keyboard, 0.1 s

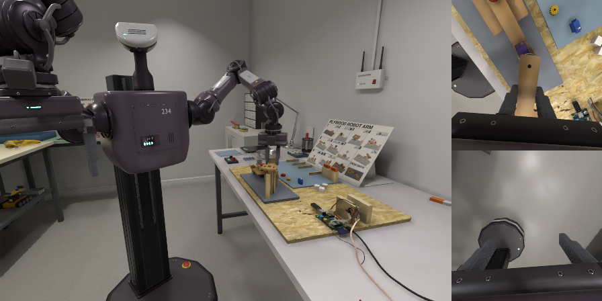R -275 112 320, 0 100 0, -73 0 -68, 110. L 184 260 869, 0 100 0, 93 0 -37, 29. Base. Camera 410, -1 23 97, 100 3 0

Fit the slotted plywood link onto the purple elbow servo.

L> f2 x28
